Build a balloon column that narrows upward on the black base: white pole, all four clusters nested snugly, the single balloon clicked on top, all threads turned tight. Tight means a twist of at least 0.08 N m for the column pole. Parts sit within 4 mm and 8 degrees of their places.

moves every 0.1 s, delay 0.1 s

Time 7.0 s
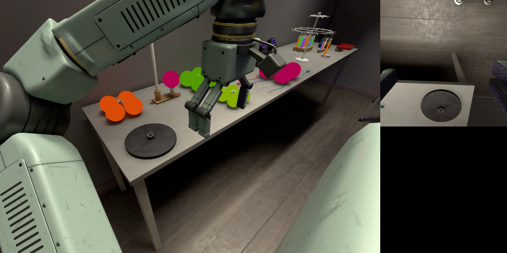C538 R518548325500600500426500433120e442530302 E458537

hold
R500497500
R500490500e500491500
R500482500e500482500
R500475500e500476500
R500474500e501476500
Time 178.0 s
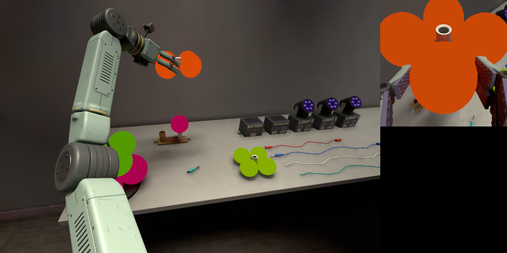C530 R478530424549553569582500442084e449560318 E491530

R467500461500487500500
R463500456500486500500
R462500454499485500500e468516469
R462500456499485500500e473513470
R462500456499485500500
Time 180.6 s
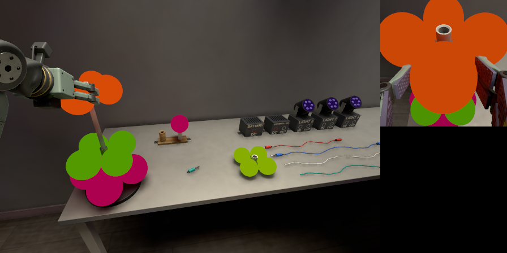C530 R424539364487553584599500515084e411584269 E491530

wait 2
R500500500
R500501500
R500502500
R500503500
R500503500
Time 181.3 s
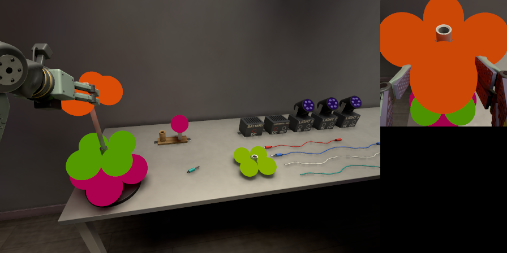C530 R424540364487553584599500515084e411585269 E491530

R500503500
R500502500
hold
hold
R500505500
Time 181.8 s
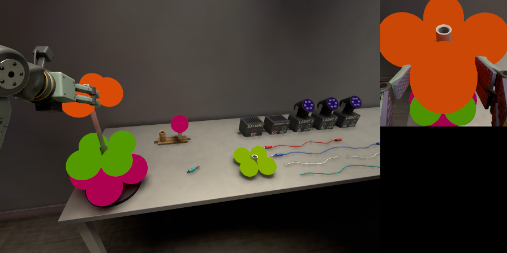C530 R424541364487553584599500515084e411585269 E491530

R500510500501500500500
R500512500
R500513500
R500519500500499500500
R500526500
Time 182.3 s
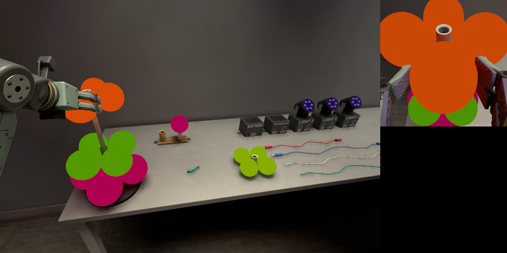C530 R424547364487552585599500515084e411590267 E491530

R500532500500500500497
R500535500
R499537500500500500504e507535493
R500538500e508533492
R501537500500500500504e509532491
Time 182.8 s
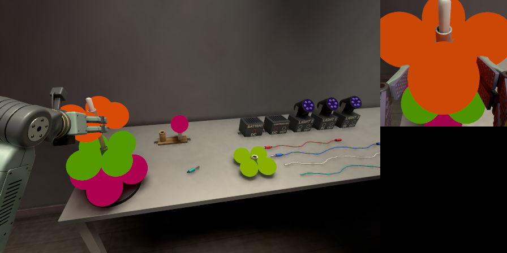C530 R424566364487551585599500516088e414608262 E491530

R500535500
R500527500
R500518500
R500512499
R500509500
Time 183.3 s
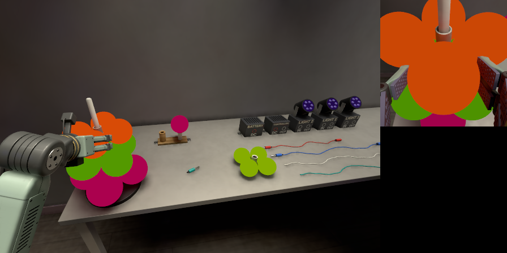C530 R424579364486551585599500516088e417618259 E491530

R500505500
R500502500
hold
hold
R500500500499500500516
hold
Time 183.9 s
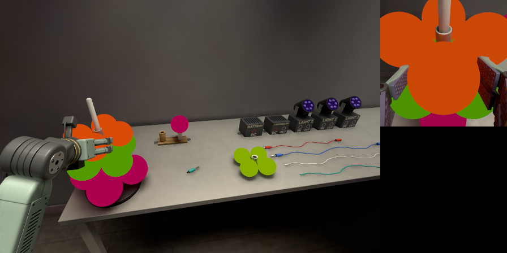C530 R424580364487552585599500516088e418620258 E491530

hold
hold
hold
hold
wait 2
R501496492
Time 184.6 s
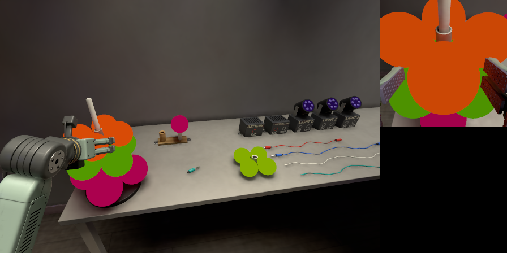C530 R424580364487552584599500516105e418620258 E491530

R503489483
R504481472
R503473469500502500493
R499461480500506500500
R497451497500511500500
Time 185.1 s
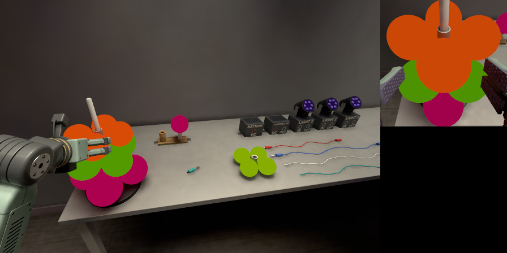C530 R425573354487552585599500515105e416616254 E491530

R508451512500515500500
R524458519500517500500
R543476517500516500500
R557493511500513500500e504493526
R562508508500511500500
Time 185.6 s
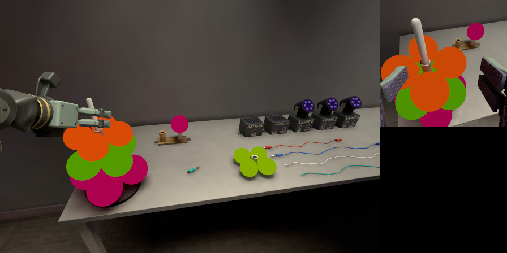C530 R437552358511553584599500487098e412598266 E491530

R561515508500510500500
R559521510500509500500
R558526512500509500500
R557531514500509499500
R554533516500509499500
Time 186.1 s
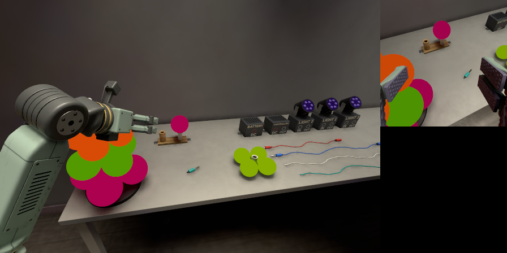C530 R469562364525553581596501471098e417603277 E491530

R551534517500508500500e516522522
R552535517500508500500e518522523
R553534517500507500500e519520523
R552532516500507500500
R553530515500506500500
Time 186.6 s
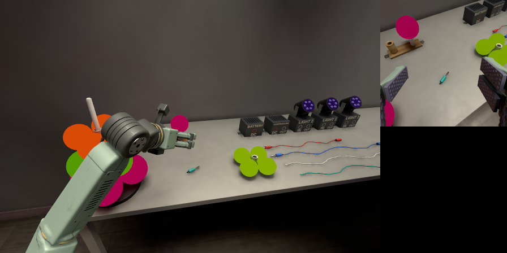C530 R496579373535553577591500458098e426613289 E491530

R554530515500506500500
R556529515500506500500
R556529515500506500500
R555528514500505499500
R555527514500505499500
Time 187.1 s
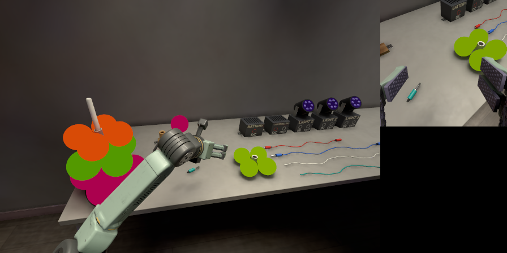C530 R525595381544553573586500448098e438619302 E491530

R557527514500506500500
R556526514500506500500
R552525514500505500500
R546522512500504500500
R535517509501503500500
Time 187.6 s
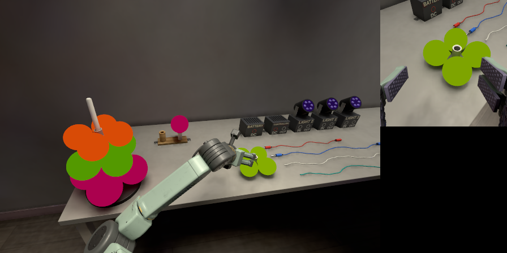C530 R551607387550553568581500441098e451622311 E491530

R523511507
R510505504
hold
hold
hold
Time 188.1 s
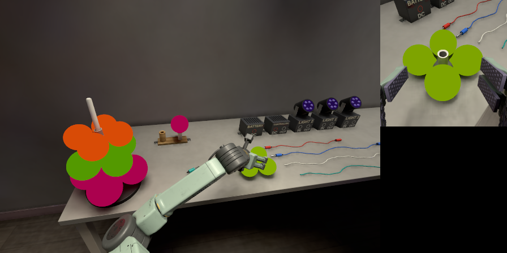C530 R562612390552553567579500439098e458623315 E491530

R500500501
R502503503
R504507506
R507514510
R510521514
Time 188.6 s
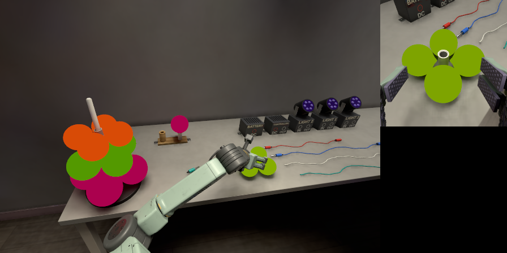C530 R564615392552553567579500439098e460624315 E491530

R510525514
R507525510
R503523505
R501521502
R500519500
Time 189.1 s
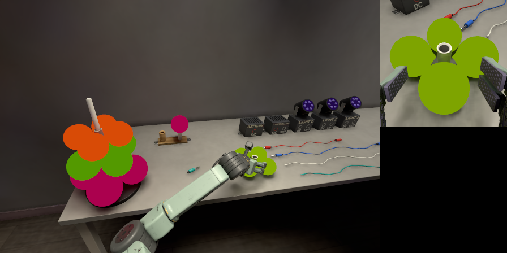C530 R567627396552553567579500439098e463628314 E491530

R500516500
R500511500
hold
R500501500
hold
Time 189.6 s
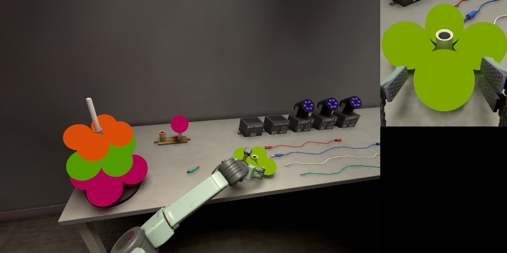C530 R567632397552553567579500439098e463632312 E491530

R500500500499501500471
hold
R500500500500500500500
hold
hold
